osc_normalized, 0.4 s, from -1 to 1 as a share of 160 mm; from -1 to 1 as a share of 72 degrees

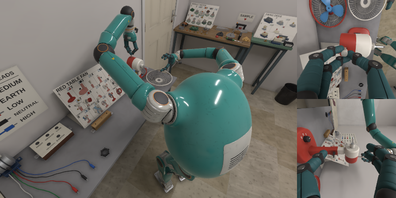R 499 -121 238, -26 97 1, -5 -3 100, 89, tips 0 -54 146, 12 53 147, -12 53 147. L 575 97 351, 9 -8 -99, -89 -45 -4, 0, tips 0 9 144, 12 -13 146, -12 4 144. Base. Camera -226 452 796, 59 -37 -71, -51 -86 2

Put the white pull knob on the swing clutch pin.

[0.000, 0.000, 0.000, 0.000, 0.000, 0.000, -0.42, 0.000, 0.000, 0.000, 0.000, 0.000, 0.000, 0.000, 0.000, 0.000, 0.000, -0.002, -0.023, 0.003, 0.001, 0.000, 1.00, 0.000, 0.000, 0.000, 0.000, 0.000, 0.000, 0.000, 0.000, 0.000, 0.000, 0.000, 0.000]
